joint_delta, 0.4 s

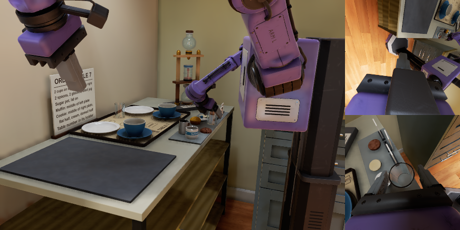R joints 45 98 99 127 -79 -129 27, 228 -533 60, -40 -63 -67, -84 54 0, 79. L joints 161 46 -4 66 31 -124 11, 458 481 368, -7 -53 -85, -22 -82 53, 0. Torso joints 738. Base. Camera 201 1000 464, 15 -95 -26, -99 -16 2

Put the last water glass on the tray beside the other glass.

R499498493495487513493473 L500500500500500500500501 B500500500
